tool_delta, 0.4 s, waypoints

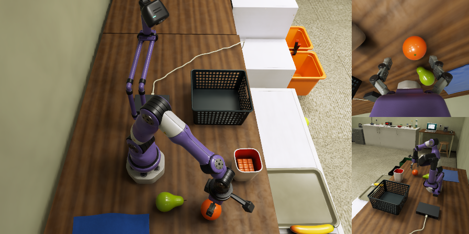R 130 842 261, 0 100 1, -49 1 -87, 82. Camera 934, 0 81 58, 100 0 0

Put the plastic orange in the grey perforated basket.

R498512565498500504500
